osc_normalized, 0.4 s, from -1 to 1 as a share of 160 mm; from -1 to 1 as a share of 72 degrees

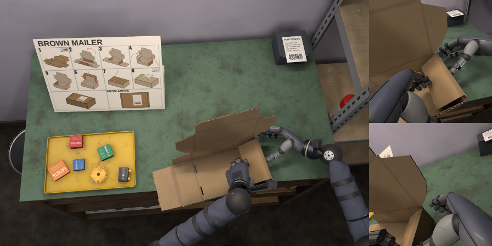R 570 -115 57, -15 89 -43, 99 12 -11, 87, tips 16 -6 125, 21 97 126, 3 96 125, -12 97 122, -28 96 107. L 457 -47 63, -3 -42 -91, -98 -16 10, 79, tips 15 0 124, 21 -94 125, 4 -94 125, -13 -94 122, -27 -94 108. Base. Camera 213 201 1266, 36 -3 -93, -8 -100 0

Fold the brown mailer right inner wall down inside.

[0.005, 0.073, 0.019, 0.001, -0.051, 0.174, -0.82, -0.007, 0.015, 0.000, 0.000, 0.000, 0.000, 0.000, 0.000, 0.000, 0.000, 0.000, 0.000, 0.000, 0.000, 0.000, 0.000, 0.000, 0.000, 0.000, 0.000, 0.000, -0.66, 0.000, 0.000, 0.000, -0.007, -0.002, 0.001, 0.000, 0.000, 0.000, 0.000, 0.000, 0.000, 0.000, 0.000, 0.000, 0.000, 0.000, 0.000]
